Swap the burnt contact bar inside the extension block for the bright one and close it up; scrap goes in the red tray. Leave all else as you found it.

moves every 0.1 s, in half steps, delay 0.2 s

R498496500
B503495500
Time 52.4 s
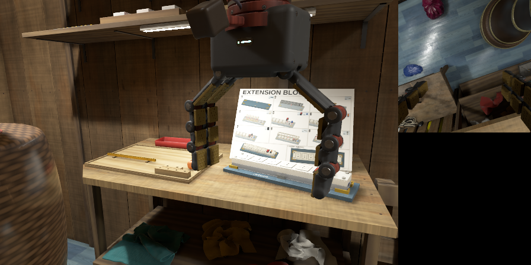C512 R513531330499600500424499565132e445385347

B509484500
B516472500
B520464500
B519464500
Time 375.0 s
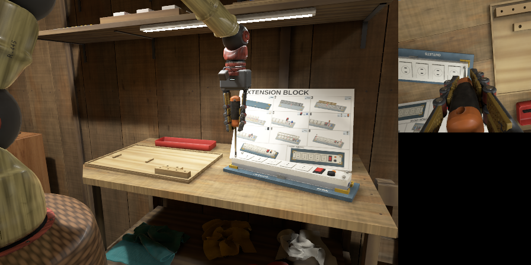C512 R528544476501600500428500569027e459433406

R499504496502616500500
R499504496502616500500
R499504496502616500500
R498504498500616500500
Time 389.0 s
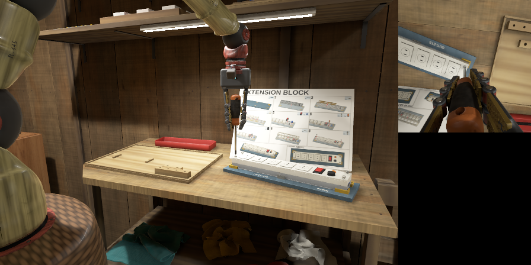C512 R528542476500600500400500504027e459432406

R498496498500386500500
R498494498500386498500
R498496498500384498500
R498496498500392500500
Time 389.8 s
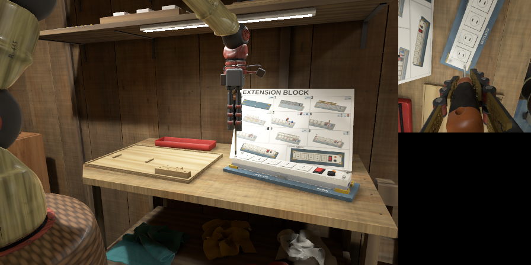C512 R528543476500600500477500403027e459432406

R498504498
R498510498500508500500
R498508498500548500500
R500502498500592500500
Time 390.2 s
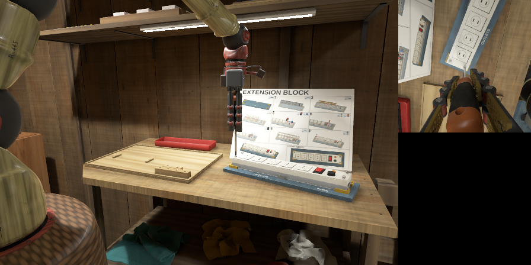C512 R528544476500600500476500403027e460433407

R500502498502612500500
R500502498502616500500
R500502498502618500500
R500502498500618500500
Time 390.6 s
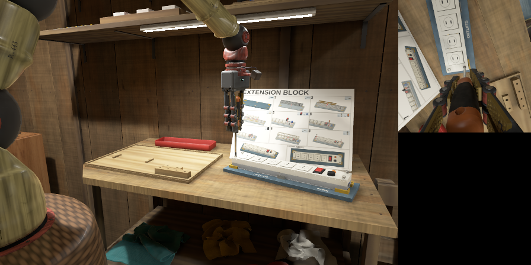C512 R528544476500600500416500446027e460433407

R501502496500618500500
R501502496502618500500
R501502496502616500500
R501502496502616500500
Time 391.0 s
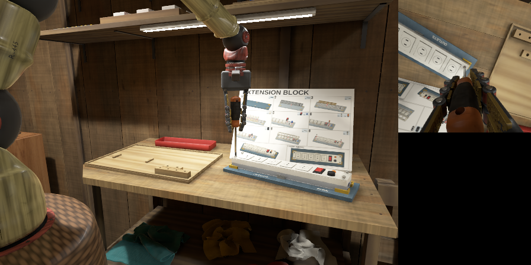C512 R528544476500600500405500530027e460433407

R501502496500618500500
R501502496500618500500
R499502494500618500500
R499502494502618498500
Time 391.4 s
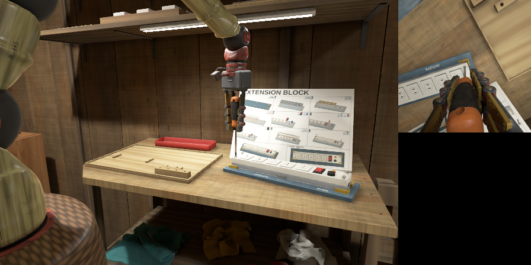C512 R528544476500600500461500592027e460433407

R499502494502618498500
R499502496500616500500
R499502496500616500500
R497502495500618500500
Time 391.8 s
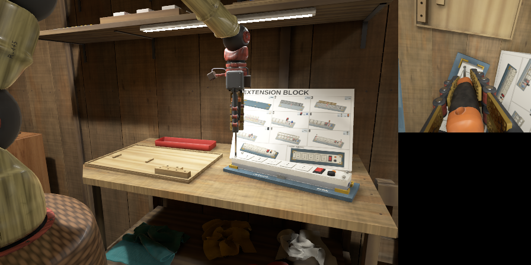C512 R528544476500600500545500589027e460433407

R497502495500618500500
R497502495500618500500
R497502497500618500500
R498502498500608500500
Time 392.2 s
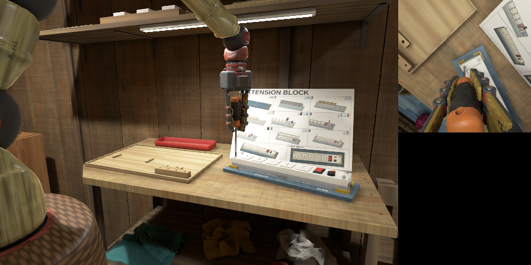C512 R528544476500600500597500522027e460433406

R499494496500564500500
R499486496500510500500
R499484496500452500500
R499490496500408500500
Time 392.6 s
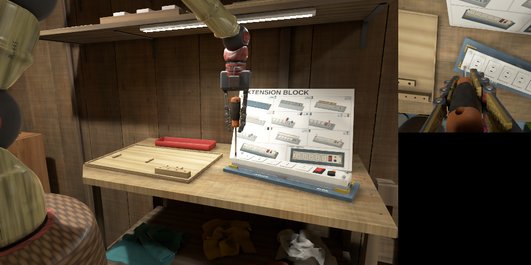C512 R528544476500600500597500476027e459432406

R500496498500390500500
R502498498500386500500
R502496498500386500500
R500496498500386500500
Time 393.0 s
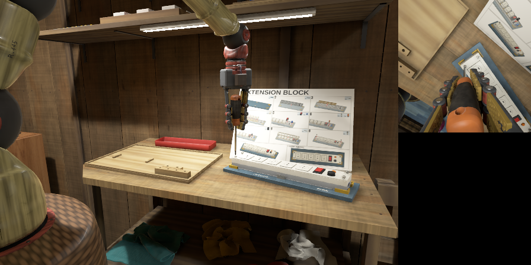C512 R528543476500600500587500550027e460432406

R500494498500384498500
R500496498500384498500
R500496500498386500500
R498498500498386500500
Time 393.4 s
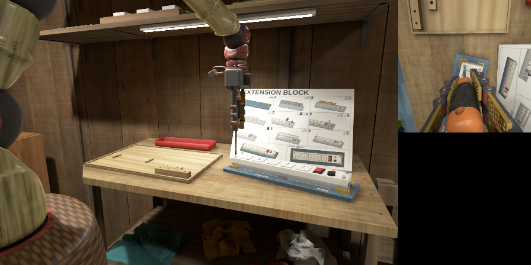C512 R528543476501600500529499596027e459432406

R500498500500384500500
R498496498500384500500
R498494498500386500500
R498496500500386500500
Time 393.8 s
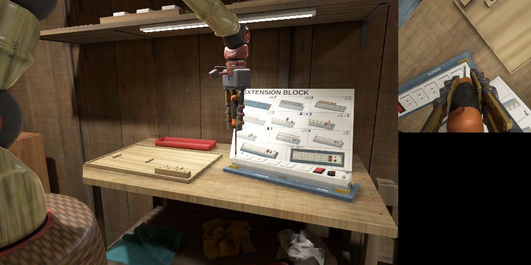C512 R528543476500600500437500578027e460432406

R498496500498386498500
R498496500498384498500
R498496498500384500500
R498496498500386500500
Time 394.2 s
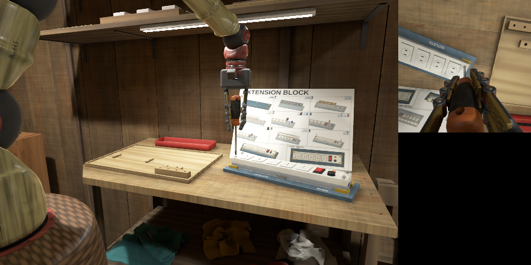C512 R528543476501600500400501503027e459432406

R498496498500386500500
R497496497500384500500
R497498497500384500500
R499496496500394498500
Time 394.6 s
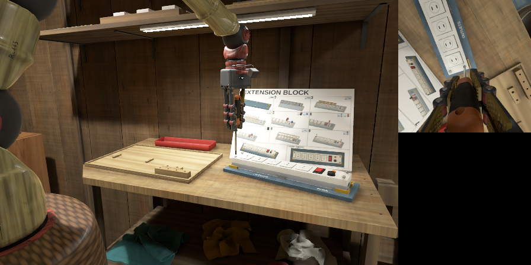C512 R528543476500600500433500426027e459432406

R499496496500434498500
R498496498500476500500
hold
hold
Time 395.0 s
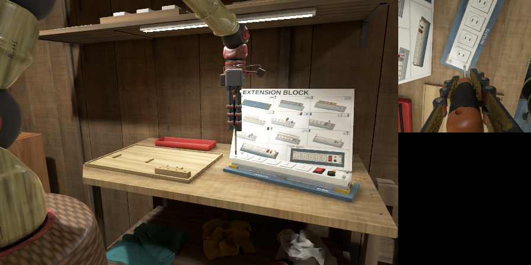C512 R527543476500600501478501402027e459432406

R498504498500500500500
R499510496500508500500
R498510498500548500500
R500502498500592500500
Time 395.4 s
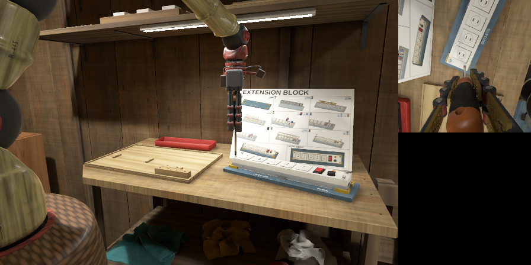C512 R527544476500600500476500403027e460432406

R500502498500612500500
R502502498502616500500
R502502498502616500500
R502502498502618500500
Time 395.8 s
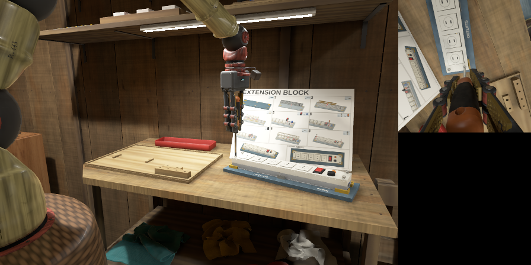C512 R528544476501600500416501446027e460433407

R501502496500618500500
R501502496502618500500
R501502496502618500500
R501502496502618500500
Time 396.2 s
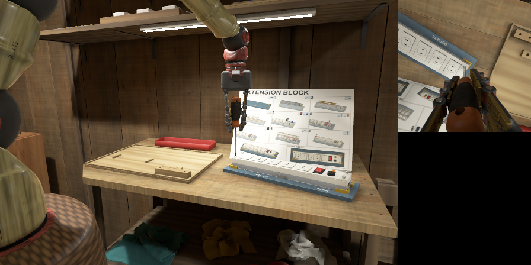C512 R528544476500600500405500530027e460433407

R501502496500616500500
R501502496500616500500
R501502494502618500500
R499502494502618500500
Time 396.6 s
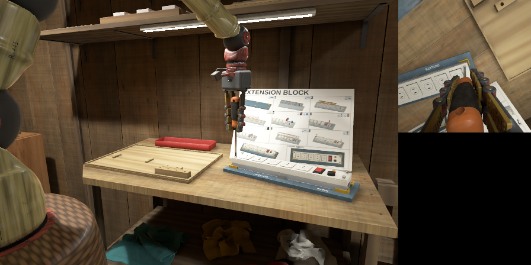C512 R528544476500600500461500592027e460433407

R499502494500618500500
R499502496500618500500
R499502496500618500500
R497502495500616500500
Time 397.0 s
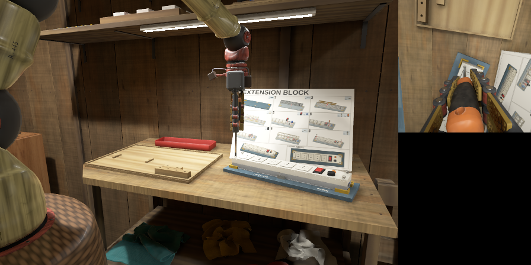C512 R528544476500600500546500589027e460433407

R497502495500616498500
R497502495500618500500
R499502496500618500500
R498502498500608500500
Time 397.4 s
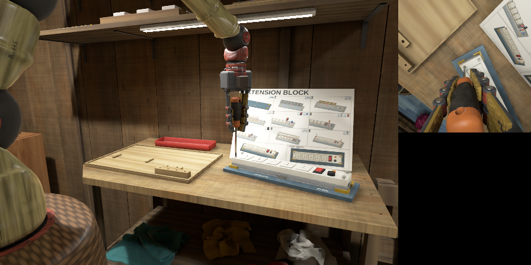C512 R528544476500600500597500523027e460433406

R498494498500564500500
R499486496500510500500
R499484496500452500500
R501488496500408498500
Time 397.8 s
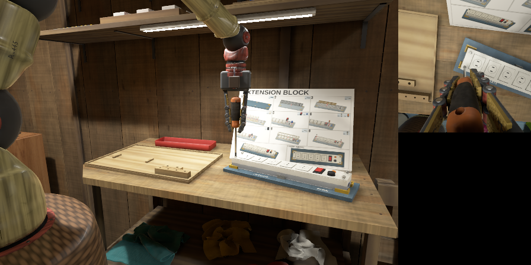C512 R528544476500600500597500476027e460432406

R500496498500390500500
R500498498498386500500
R502498498498386500500
R502496498500386500500
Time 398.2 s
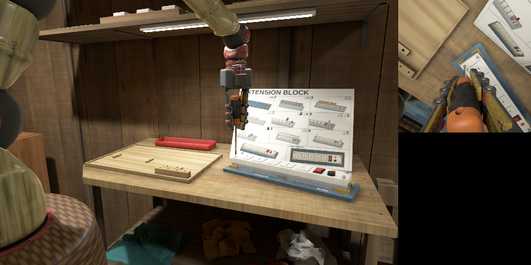C512 R528543475500600500587500550027e459432406

R500494498500386500500
R500494500500384500500
R500496500500384500500
R500498500500386500500
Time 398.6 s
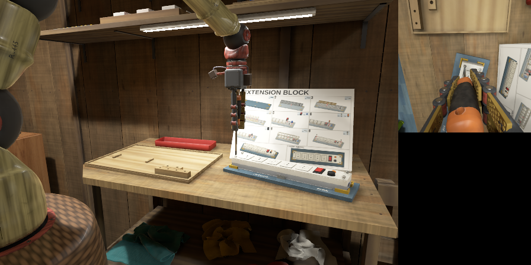C512 R528543476500600500519500598027e460432406

R498498500500386500500
R498496500500386500500
R498496500500384498500
R498496498500384498500
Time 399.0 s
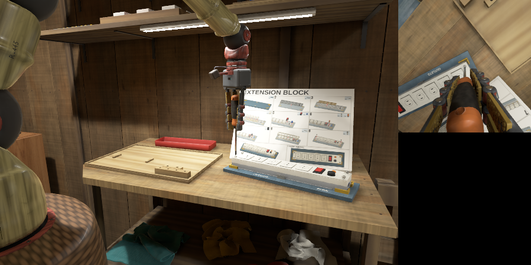C512 R528543476500600500438500578027e460432406

R497496497498386500500
R498496498498386500500
R498496500500384500500
R498496498500384500500
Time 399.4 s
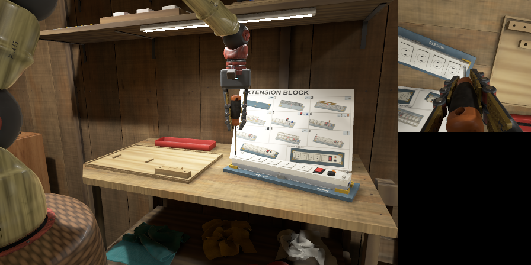C512 R528543476500600500400500503027e460432406

R497496497500386498500
R497496497500386498500
R497496495500386500500
R499496496498392500500
